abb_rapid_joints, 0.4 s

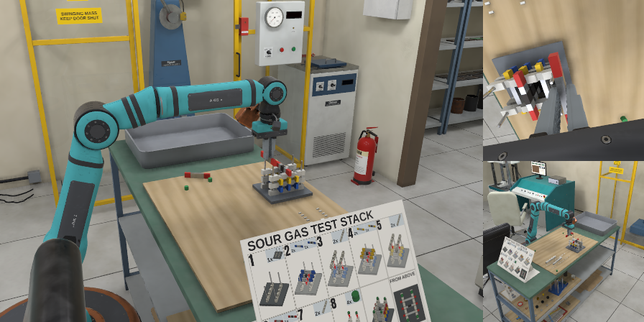R joints -44 13 76 0 91 -94, 587 503 179, 0 0 -100, -67 -74 0, 9. Base. Camera 1065 -829 758, -37 84 -39, 92 40 1
MoveAbsJ [-43.8,13.0,75.7,-0.1,91.3,-93.9], vmax, fine, tool0;
g_MoveTo 9.4;
Set_base [0.0,0.0,0.0];

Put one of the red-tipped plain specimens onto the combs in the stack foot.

MoveAbsJ [-45.9,17.0,74.8,0.2,88.0,-92.3], vmax, fine, tool0;
g_MoveTo 0.4;
Set_base [0.1,-0.1,0.0];
